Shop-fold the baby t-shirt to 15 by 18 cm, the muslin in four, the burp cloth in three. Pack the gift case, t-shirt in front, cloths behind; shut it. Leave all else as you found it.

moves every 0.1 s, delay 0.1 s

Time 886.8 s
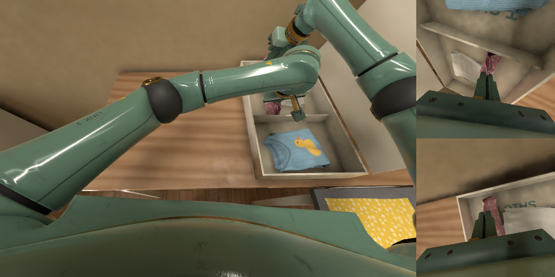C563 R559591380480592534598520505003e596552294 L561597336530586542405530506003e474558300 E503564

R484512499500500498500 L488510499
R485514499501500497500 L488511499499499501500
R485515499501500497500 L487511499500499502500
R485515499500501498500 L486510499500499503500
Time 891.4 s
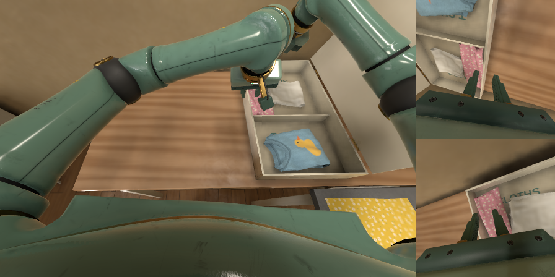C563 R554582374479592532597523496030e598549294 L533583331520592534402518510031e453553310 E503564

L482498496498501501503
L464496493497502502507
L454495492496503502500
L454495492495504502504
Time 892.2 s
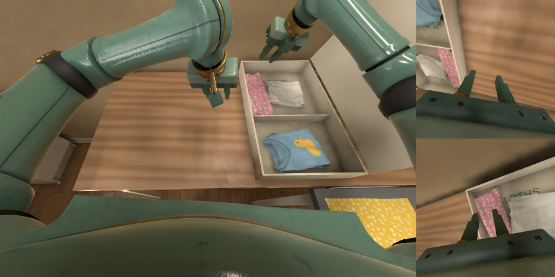C563 R554583374479592532597523497030e598550294 L503580325518595524402515516045e424550310 E503564

L455498491496504503500
L455499491497504503504
L455499491497504502500e461499484
L455499491497504502504e461501481
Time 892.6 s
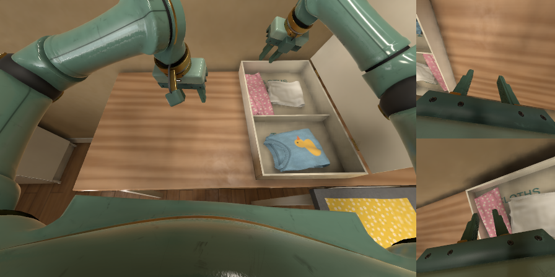C563 R554583374479592532597523497030e598550294 L487580322517597519403513520054e411549306 E503564

L455500491496504503500e462500479
L455500490496504503504e463497477
L455500490497504503500e463497475
L454500490497504503504e464497472
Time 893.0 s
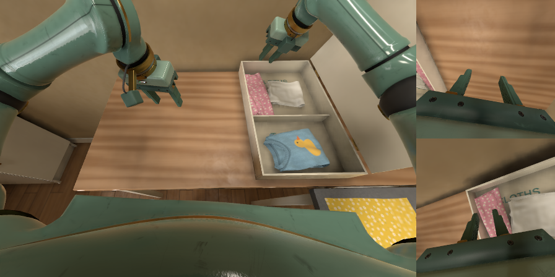C563 R554583374479592532597523496030e598550294 L466580318515598514404511526062e392549295 E503564

L455500491497504503500
L455500491497504503504
L455500491497504503500
L458500491497504503500
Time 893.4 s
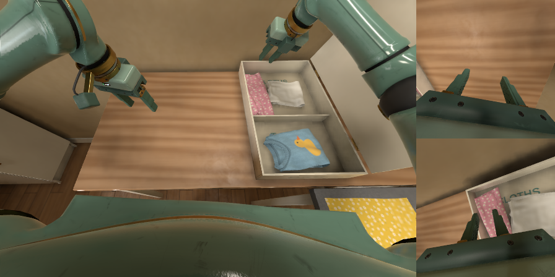C563 R554583374479592532597523497030e598550294 L448580315512599509405508531070e378547282 E503564

L472500494
L489500497499501501500
hold
hold
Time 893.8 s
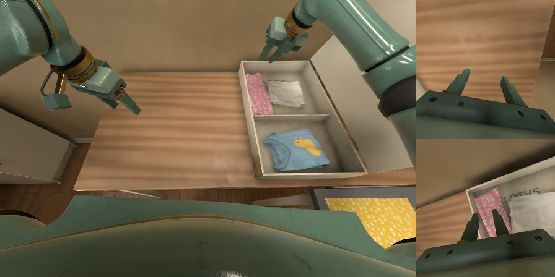C563 R554583374479592532597523496030e598550294 L441580313511599507406508533070e374545277 E503564

E498499
E482489
E453472
E418450
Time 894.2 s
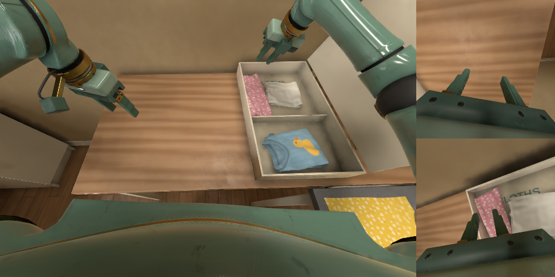C562 R549583376478592531597523500030e596550297 L439580311510599507405507530070e373546272 E501562

E390433
E374423
E375424
E395436
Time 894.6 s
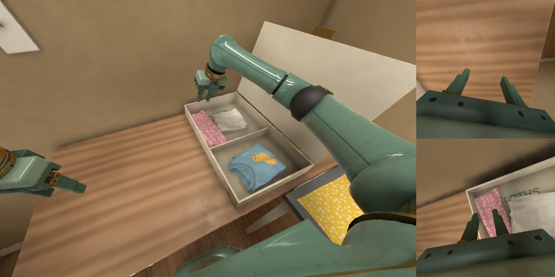C544 R474589377466592517585523547030e553556331 L409586267505599511402507480070e370551201 E472545

E429457
hold
hold
hold
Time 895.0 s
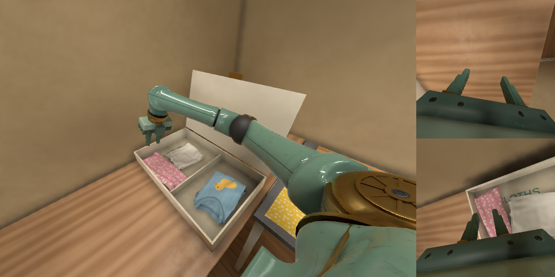C536 R439592365463592508571523566030e527559340 L402589243502599512410507457070e381554170 E458536

hold
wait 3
R501496500 L501497500
R501490499e500491498 L501491499e501488498
R501483499e499485495 L501484499e503476496
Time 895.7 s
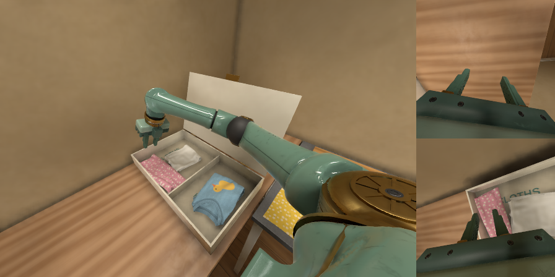C536 R439591365463592508571523566030e526558340 L402589242502599512410507457070e381553169 E458536

R501476499501500501500e498480492 L501477499e504469495
R501473499e497477491 L501474499e504468496
R500470500e496474491 L500471500e504467497
R500473499e496475492 L500472500501500500500e504470497
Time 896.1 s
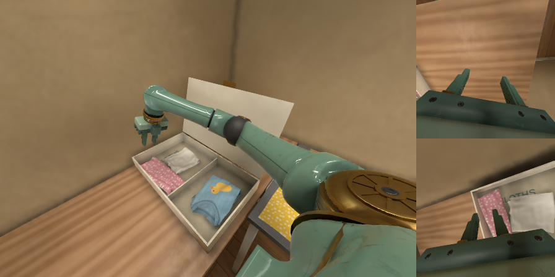C536 R436590368462592508571523567030e522557339 L400588245502599512410507457070e380549171 E458536

R501476500e497477492 L501475499e504473497
R500478500e497478492 L501478499e504474498
R500478500e497478492 L500479500e503475499
R500479499e497478492 L500478500e503476499
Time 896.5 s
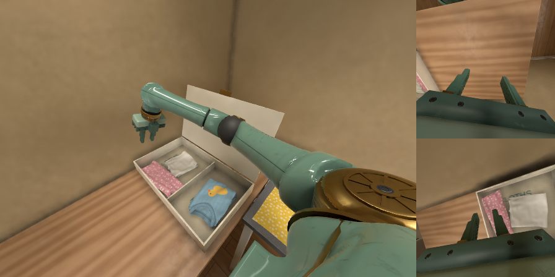C536 R433589371462592508571523567030e519557339 L397587248502599513410508457070e379547173 E458536

R500478499e497477492 L500477500e503475499
R501479500e497478492 L501479499e503475499
R500477500e496477492 L500478500e503474499
R500478500e495477492 L500478500e503474500
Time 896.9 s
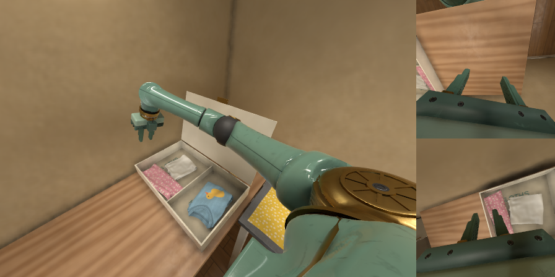C536 R431590374462592508571523567030e515557338 L395588251502599513410508457070e378546174 E458536

R500479500e495478492 L500479500499500500500e503474500
R500484500500500500500e495481491 L500483500e503476499
R500491500e496489493 L500490500e502483499
R500498500
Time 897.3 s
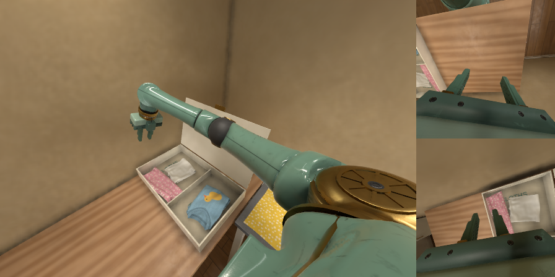C536 R429592376462592508571523566030e511559337 L393590253502599512410508457070e377546177 E458536

hold
L500499500
hold
hold
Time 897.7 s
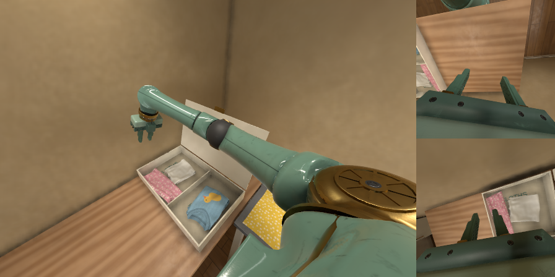C536 R429593376462592508571523567030e511560337 L393590253503599512410508457070e377547177 E458536

R513490503500499499500
R526481507500498499500
R533476509500498499500
R533477508500498499500
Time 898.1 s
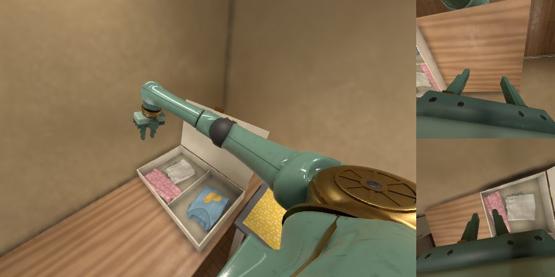C536 R435588378463593508570522568030e518559340 L393590253503599512410508457070e377547177 E458536

R531477508500497499500
R531476509500497499504
R532477509500498499500
R533477509500498499500
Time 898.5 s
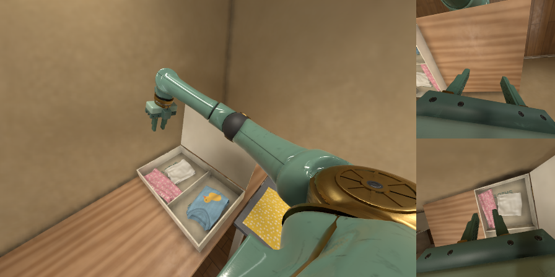C536 R448579382464593507568521570034e527556344 L393590253503599512410508457070e377547177 E458536

R533477509500498499500
R532477509500497499500
R535480510
R537483512500499500506
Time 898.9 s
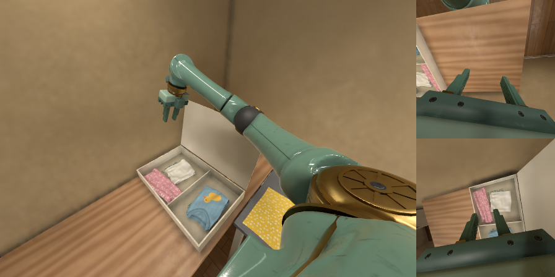C536 R462570385464593506566520572034e536552346 L393590253503599512410508457070e377547177 E458536

R538485513
R539486514
R538486513
R538486513
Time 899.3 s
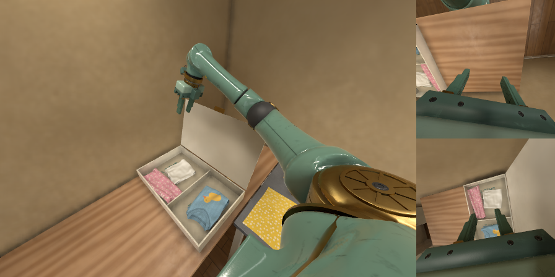C536 R477564391464593507566520573040e546549347 L392590253503599512410508457070e377547177 E458536

R538486513
R538487514
R538492514500501499500
R537498514
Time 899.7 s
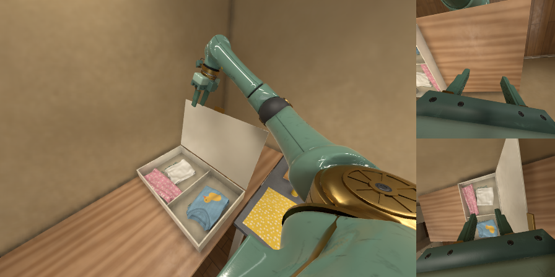C536 R491559396464593506566521573040e552546346 L392590253503599512410508457070e377547177 E458536

R535502513500502500500
R535503514
R536502514500502500500
R533502513
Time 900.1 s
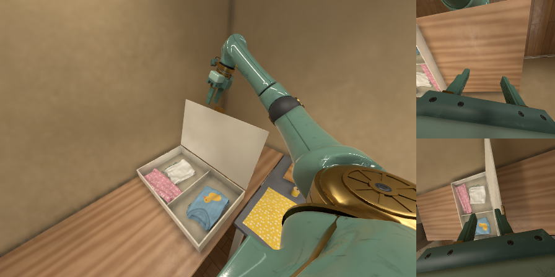C536 R508560402464593507567521571040e561545345 L392590253502599512410508457070e377547177 E458536

R522501508
hold
hold
hold
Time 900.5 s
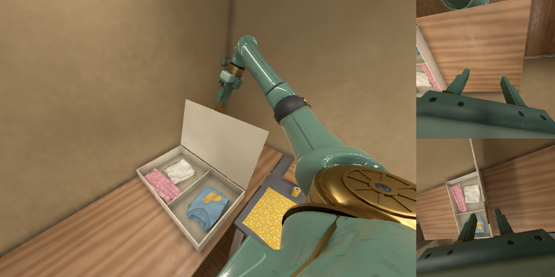C536 R515560405464593507568521571040e562545345 L392590253502599512410508457070e377547177 E458536

hold
R500506499
R499512498
R499514498
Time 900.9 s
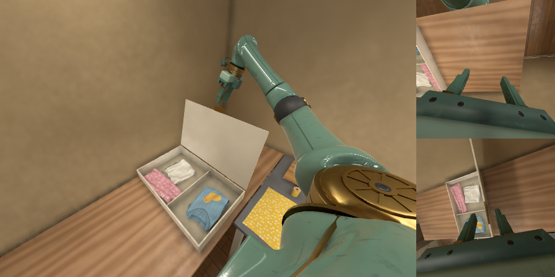C536 R515562405464593507568520570040e563547344 L392590253502599512410508457070e377547177 E458536

R499514498500500500493
R499514498
R498515497500500500486
R498515497
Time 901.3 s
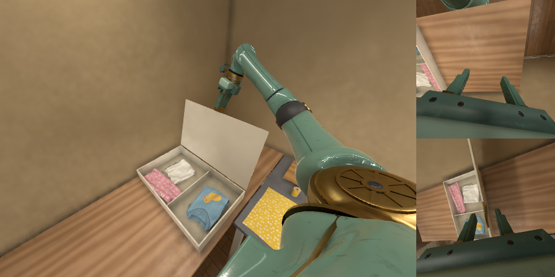C536 R514568404464593507568520570040e565550344 L393590253502599512410508457070e377547177 E458536

R499514497
R499509498
hold
hold
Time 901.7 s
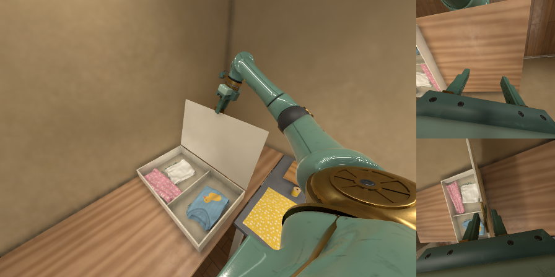C536 R514573403464593508568520570026e567553343 L392590253502599512410508457070e377547177 E458536

hold
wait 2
R499499498500500500495
R496498495500500499491
R495498494
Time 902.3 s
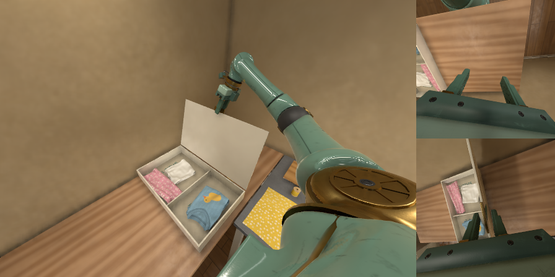C536 R513573403465593507568520570017e567552343 L392590253502599512410508457070e377547177 E458536

R494497494501500499500
R493497492502500499500
R491497489502500498500
R489496487502500497500
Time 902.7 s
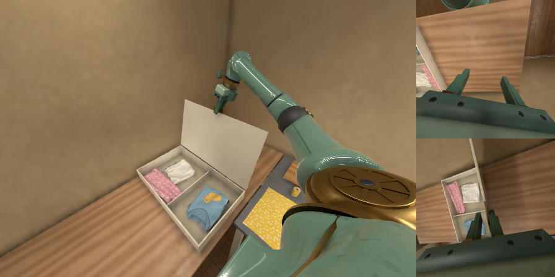C536 R510572400466594509569518571017e567553343 L392590253502599512410508457070e377547177 E458536

R488496487503500497500
R487497486504500497500
R486498485504500497500
R485498484504500496500
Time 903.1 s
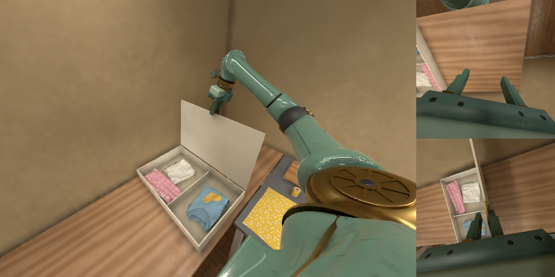C536 R506571395470595513569512571017e568552343 L393590253502599512410508457070e377547177 E458536

R484498483504500496500
R483499482504500496500
R483500482504499496503
R483501482504499496500
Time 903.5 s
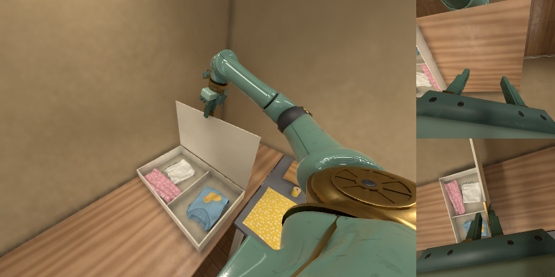C536 R498570388477595520570502571017e565552343 L393590253502599512410508457070e377547177 E458536

R484501482504500496500
R484502482504500496500
R484503483504500496500
R485504484504500496500
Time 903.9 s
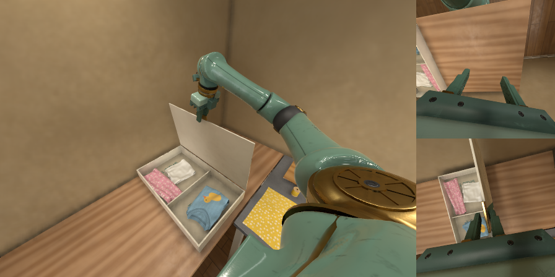C536 R491571381482595526570494572020e561552345 L393590253502599512410507457070e377547177 E458536

R485504483504500496500
R484505482504500496500
R484506482504500496500
R484508482504500496500
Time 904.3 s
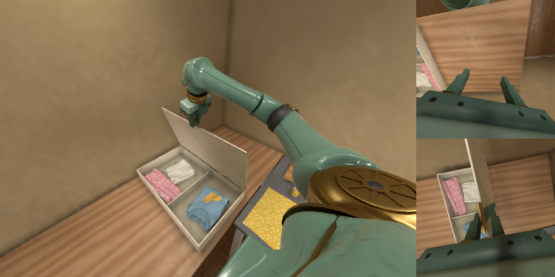C536 R486573375487594531569486571020e557552345 L393590253502599512410507457070e377547177 E458536

R484508483504500496500
R485509484504499496500
R486509485504499496503
R487509486504500496500
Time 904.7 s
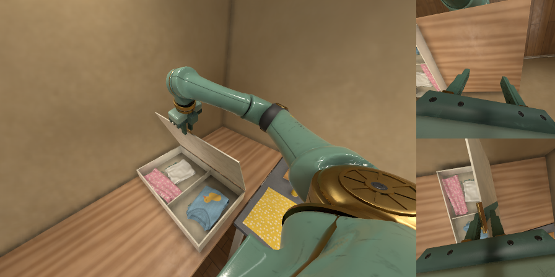C536 R478577367493593537568477570023e549551346 L393590253502599512410508457070e377547177 E458536

R488508487504500496500
R493505491503500497500
hold
hold
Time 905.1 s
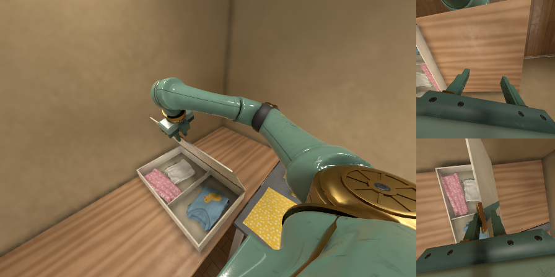C536 R474580363498591541566470569024e544551346 L393590253502599512410508457070e377547177 E458536

R501499500
hold
hold
R494505493502500498500
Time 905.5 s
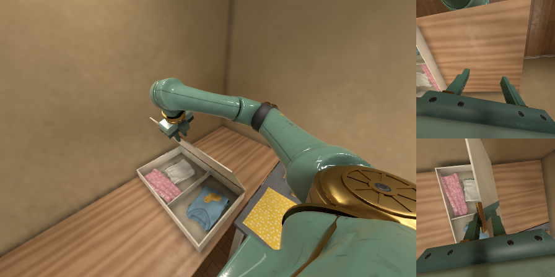C536 R474580362498591542566470569024e544550346 L393590253502599512410508457070e377547177 E458536

R488511487503500497500
R485514483504500496500
R486513484504500496500
R487513486505500496500
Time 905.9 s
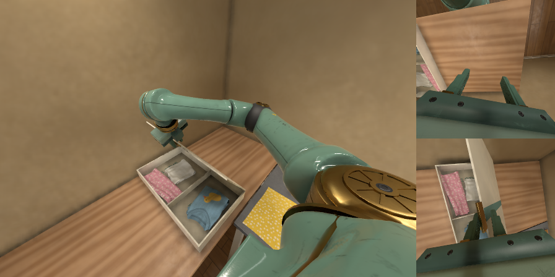C536 R468585357503589546565463567024e537550346 L393590253502599512410508457070e377547177 E458536

R489514487505500496504e481495498
R489514488504500496500
R489514488504500496500
R489515488504500496500
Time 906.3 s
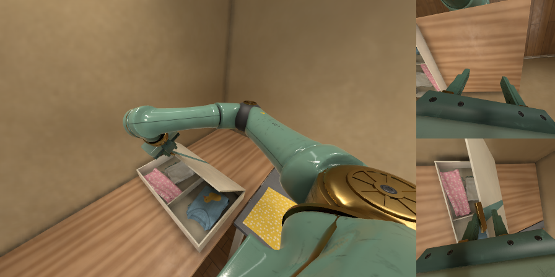C536 R463591352508585552562455564028e528549345 L393590253502599512410507457070e377546177 E458536

R489517487504499496500
R489518487504499496500e478501493
R489519487504500496500e476497492
R490518488504500496500
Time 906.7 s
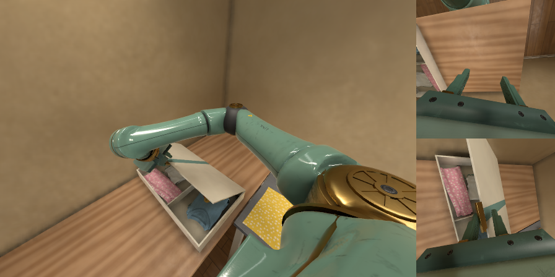C536 R459598347512582556559449562028e521550343 L393590253502599512410507457070e377547177 E458536

R491517489504500497500
R492518490503500497500
R492518491503500497500
R493519491504500497500
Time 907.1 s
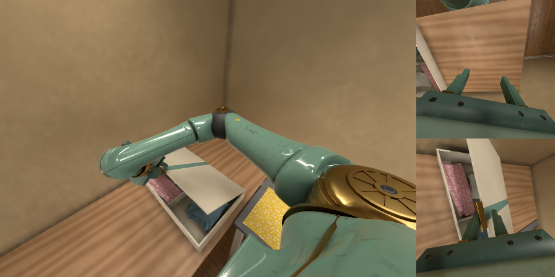C536 R454606342517577561557442558028e510553338 L393590253502599512410507457070e377547177 E458536

R493521491504499497503
R493522491503499497500
R493521491503500497500
R494520493503500497500
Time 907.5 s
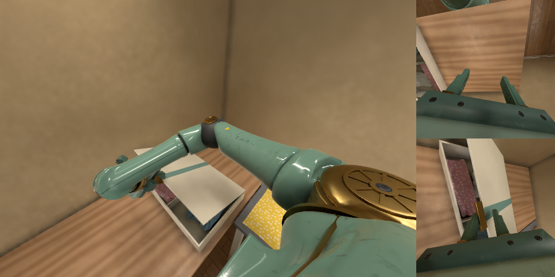C536 R451614339520574564554437556031e505557335 L393590253502599512410507457070e377547177 E458536

R495521493503499497500
R496521494504499497500
R496520494504500497500
R496521495503500497500
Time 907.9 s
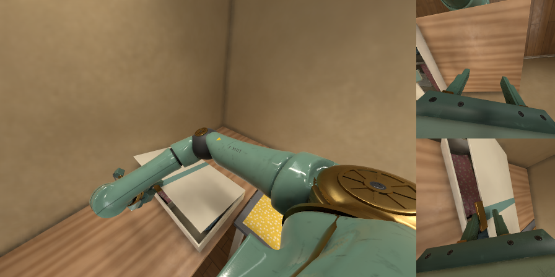C536 R449625336524569569550431552031e498564328 L393590253502599512410507457070e377546177 E458536

R497521496502500498504
R498522497502499498500
R499519497502499498500
R500512498
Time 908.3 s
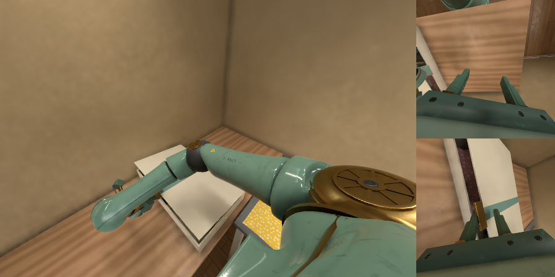C536 R448633335526565571547427550035e495571322 L393590253502599512410508457070e377547177 E458536

R500504499501500500500
hold
hold
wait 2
R500506500501500499500
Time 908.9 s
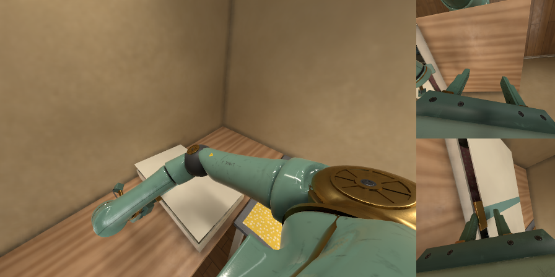C536 R447635335526565571547427549035e495572322 L393590253502599512410508457070e377547177 E458536

R500512499501500498503
R500515499502500498500
R500514499
R500512499501500499500
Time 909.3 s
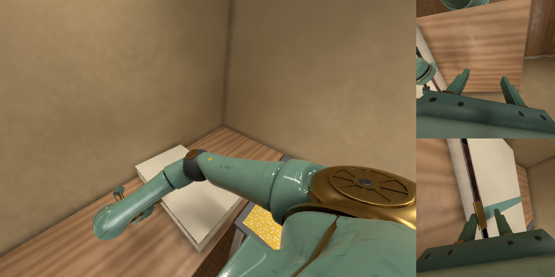C536 R447639335528563572546425548038e494575319 L393590253502599512410508457070e377547177 E458536

R501509500501500499500
R501507500
R501507500501499500504
R501507500
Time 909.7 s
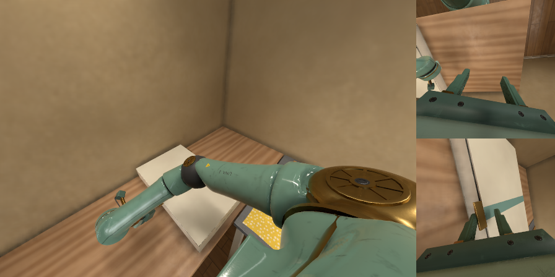C536 R447644335529562573545424547038e493578316 L393590253502599512410508457070e377547177 E458536

R501507500500500499500
R500505499
hold
hold
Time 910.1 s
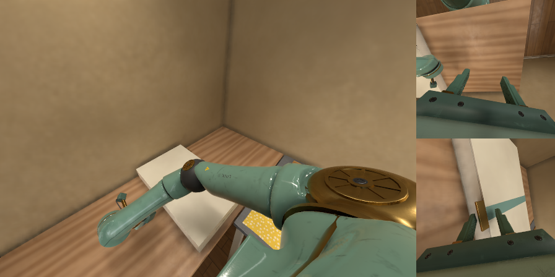C536 R447646335529561574544423546042e492580314 L393590253502599512410508457070e377547177 E458536

hold
hold
hold
R496491495500500500509
R491482490500500500517
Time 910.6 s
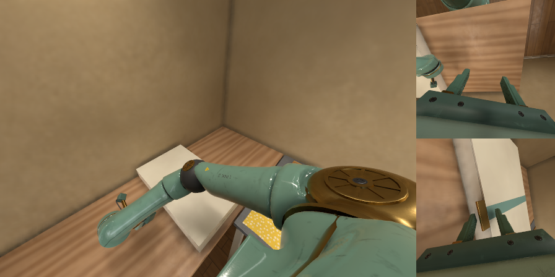C536 R447646334529561573544423546044e492580314 L393590253502599512410508457070e377547177 E458536

R488477487
R488477487500500501500
R494476486495501504500
R499474483490502507507
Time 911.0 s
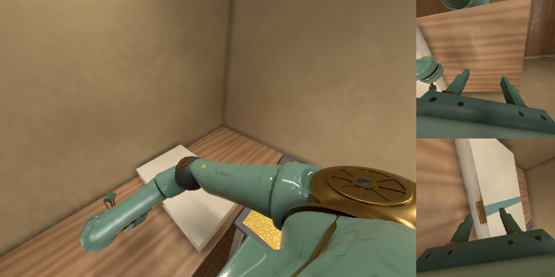C536 R442635328528564572546426548059e490574315 L393590253503599512410508457070e377547177 E458536

R502472482487503509500
R503471481487503509500
R503472481486503509500
R503472482486503509506
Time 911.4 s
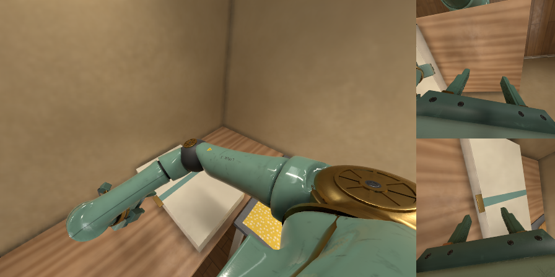C536 R443624320520579558557442559066e493565324 L393590253503599512410508457070e377547177 E458536

R507471485487503508500
R511470488488502506500e517483519
R513469489487502506500
R514470490487502506508
